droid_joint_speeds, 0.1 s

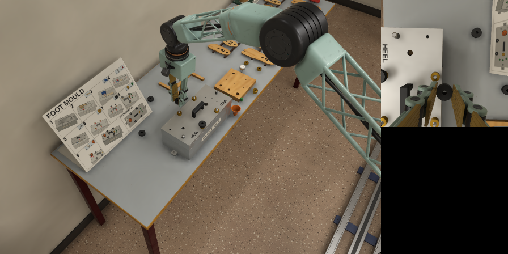R joints 11 61 61 0 58 -94, 1026 -192 179, 0 1 -100, 99 -12 0, 30. Torso joints 204. Base. Camera 428 548 1187, 36 -50 -79, -81 -59 1

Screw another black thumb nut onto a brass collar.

[0.20, 0.02, -0.03, 0.01, 0.03, -0.86, 0.88, 0.000, 0.000, 0.000, 0.00]
